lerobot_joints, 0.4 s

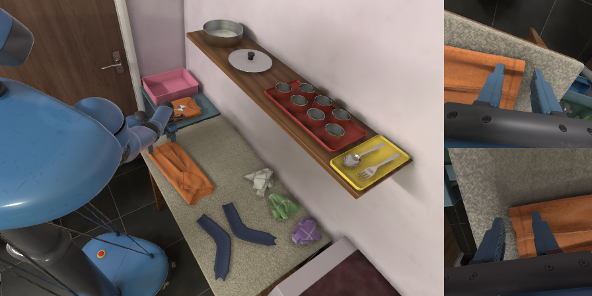R joints -9 46 30 -2 -79 -135, 655 -136 33, -3 -5 -100, -59 -81 6, 40. L joints -28 30 60 3 -91 -8, 539 -45 33, -4 -4 -100, 59 81 -6, 40. Torso joints 725. Base. Camera -308 -599 1147, 66 10 -75, 24 -97 7
{"right_j1.pos": -8.8, "right_j2.pos": 46.4, "right_j3.pos": 30.3, "right_j4.pos": -2.3, "right_j5.pos": -78.9, "right_j6.pos": -134.6, "right_grip.pos": 43, "left_j1.pos": -28.2, "left_j2.pos": 30.0, "left_j3.pos": 60.0, "left_j4.pos": 3.1, "left_j5.pos": -90.7, "left_j6.pos": -7.7, "left_grip.pos": 42, "t1.pos": 725.1, "forward.pos": 0.0, "left.pos": 0.0, "turn_left.pos": 0.0}

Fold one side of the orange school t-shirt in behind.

{"right_j1.pos": -8.7, "right_j2.pos": 51.2, "right_j3.pos": 17.3, "right_j4.pos": -2.3, "right_j5.pos": -70.4, "right_j6.pos": -134.3, "right_grip.pos": 43, "left_j1.pos": -28.5, "left_j2.pos": 30.7, "left_j3.pos": 55.6, "left_j4.pos": 2.8, "left_j5.pos": -86.9, "left_j6.pos": -7.6, "left_grip.pos": 42, "t1.pos": 725.0, "forward.pos": 0.2, "left.pos": 0.0, "turn_left.pos": 0.0}
